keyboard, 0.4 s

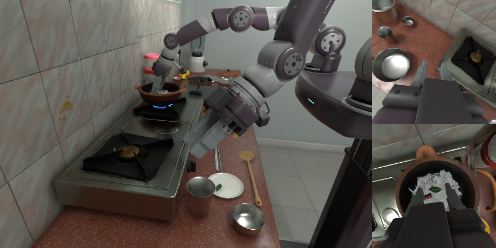R -126 308 971, -33 94 6, 19 0 98, 56. L 22 230 373, -68 71 -18, -26 -1 97, 34. Base. Camera 511, 1 44 90, 100 -2 0

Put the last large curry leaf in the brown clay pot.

R> r29
